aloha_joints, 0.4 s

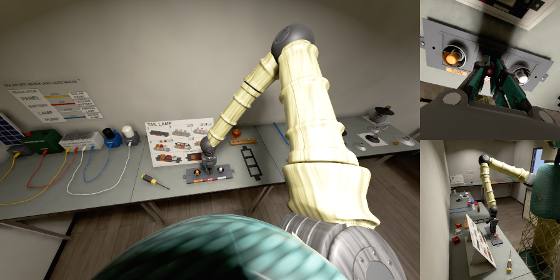R joints 118 28 22 124 -97 -33 -82, 563 -201 58, 1 0 -100, -24 -97 0, 13. Torso joints 806. Base. Head -22 46. Camera 125 -31 806, 64 -26 -72, -37 -93 0
[2.062, 0.483, 0.390, 2.162, -1.697, -0.576, -1.424, 0.12, 0.806, 0.000, 0.000, 0.000, -0.383, 0.804]

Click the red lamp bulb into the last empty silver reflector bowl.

[2.066, 0.481, 0.391, 2.162, -1.691, -0.577, -1.428, 0.22, 0.808, 0.000, 0.000, 0.000, -0.382, 0.804]
